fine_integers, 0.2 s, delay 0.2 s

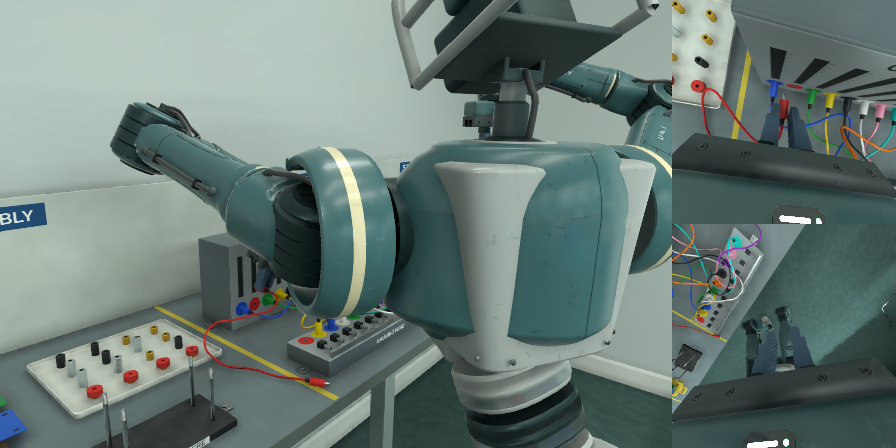R 339 -234 367, -1 0 -100, -15 -99 0, 21. L 511 186 112, 41 22 -88, 47 -88 0, 12. Base. Camera -403 378 450, 91 -35 -22, -36 -93 1
33894,-23359,36676,31320,-2437,-97,2054,51058,18642,11211,-28543,-7087,-7066,1244,0,0,0

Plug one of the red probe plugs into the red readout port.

33884,-23342,36678,31324,-2436,-102,2054,51984,17684,5991,-28519,-7280,-7130,0,4,-15,1
